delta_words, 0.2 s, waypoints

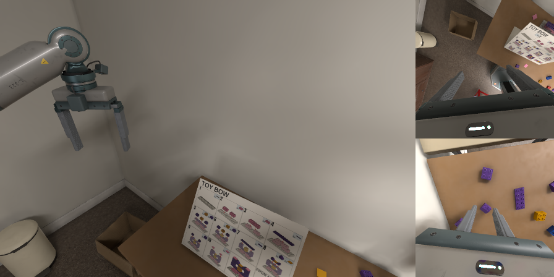R 645 738 205, 0 100 0, -79 0 -61, 48. L -303 289 458, 0 100 0, 100 0 -2, 128. Base. Camera 1568, 0 50 87, 100 0 0

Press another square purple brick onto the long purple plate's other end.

R right 47 down 13 near 52 cw 3 L right 0 tipaway 0 B500500500
